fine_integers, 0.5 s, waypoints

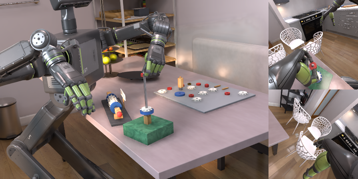R 299 -463 267, 0 0 -100, 94 -35 -1, 96, tips 15 -12 123, 21 106 124, 4 106 125, -13 107 122, -28 104 102. L 381 -84 251, -39 -18 -90, -43 90 1, 12, tips 18 -27 106, 18 -64 107, 6 -44 65, -10 -42 58, -22 -41 52. Base. Camera 816 -1284 604, -35 89 -30, 93 35 -8
29906,-46258,26689,-25741,-17917,27,9600,1495,-1203,12307,2111,10565,12424,395,10633,12532,-1254,10668,12163,-2814,10436,10223,38140,-8357,25060,5911,-26349,1249,1192,1758,-2738,10625,1808,-6433,10722,647,-4426,6453,-974,-4202,5763,-2179,-4137,5234,0,0,0

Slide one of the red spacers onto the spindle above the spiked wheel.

29914,-46258,26684,-25747,-17922,23,9600,1492,-1200,12307,2112,10562,12425,393,10631,12533,-1256,10666,12164,-2815,10434,10224,38116,-8309,16751,5910,-26344,1248,793,1761,-2907,10516,1882,-5955,10507,645,-4427,6444,-982,-4176,5768,-2152,-4145,5244,-3,0,1
